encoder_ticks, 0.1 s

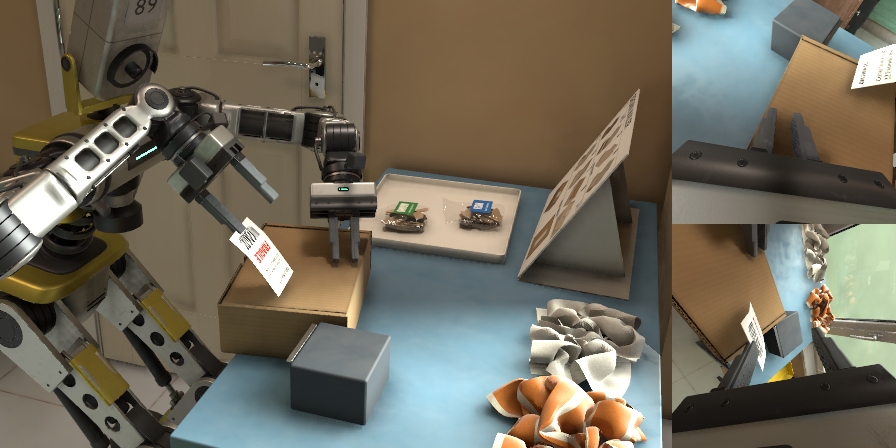R joints 107 60 -69 133 -105 92 -24, 422 -198 222, 74 5 -67, 66 5 75, 70. L joints 82 25 -71 93 -98 59 1, 517 -55 101, 30 -66 -69, -91 -41 0, 20. Torso joints 230. Base. Camera 930 -1189 717, -32 85 -42, 93 36 1
3262,2734,1263,3563,859,3099,1780,70,2976,2328,1238,3112,933,2722,2061,20,230,0,0,2048

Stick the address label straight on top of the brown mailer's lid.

3258,2733,1261,3558,854,3095,1777,70,2971,2324,1229,3101,934,2728,2057,20,230,0,0,2048
